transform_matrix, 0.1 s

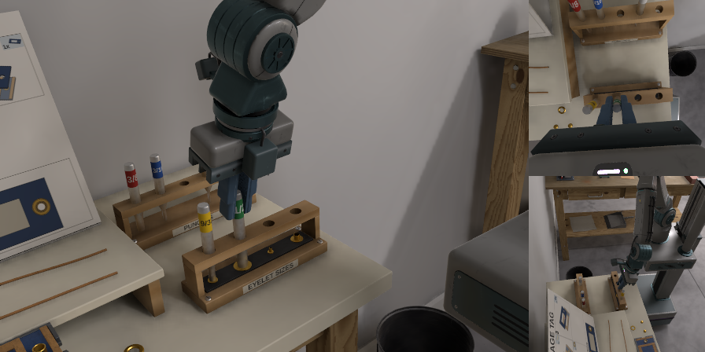R 360 380 109, 28 2 -96, 6 -100 0, 14. Camera -175 662 448, 76 -47 -45, -55 -83 -6
matrix: 0.958 0.064 0.279 0.360 0.062 -0.998 0.017 0.380 0.279 0.001 -0.960 0.109; gripper: 0.014

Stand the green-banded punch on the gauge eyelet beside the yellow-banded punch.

matrix: 0.958 0.064 0.279 0.360 0.062 -0.998 0.016 0.380 0.279 0.002 -0.960 0.109; gripper: 0.026
